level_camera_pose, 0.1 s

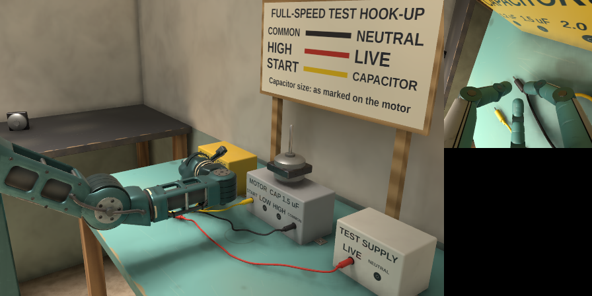R -101 461 1042, -35 62 70, 28 79 -55, 22, tips 0 -20 153, 16 9 152, -16 9 152. Base. Camera 1341, 0 32 95, 100 0 0
R475615511465562570528579445022t500500500i500500500m500500500 B500500500

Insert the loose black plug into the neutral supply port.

R475615511465562570528579445021t500500499
